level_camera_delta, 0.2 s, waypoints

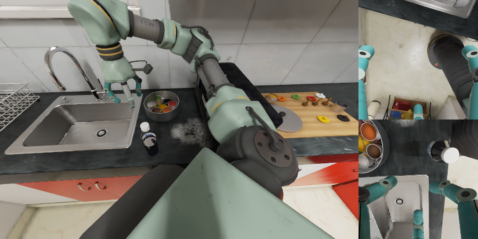R -180 278 345, 0 100 0, -50 0 -87, 62, tips 0 -46 148, 24 14 146, -38 21 147. L -496 109 110, 0 100 0, 67 0 74, 142, tips 0 82 147, 71 -41 147, -71 -41 147. Base. Head -48 48. Camera 544, 0 74 67, 100 0 0

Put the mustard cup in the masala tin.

R498501500500500500499t500500500i500500500m500500500 L498501500500500500500 B492494500
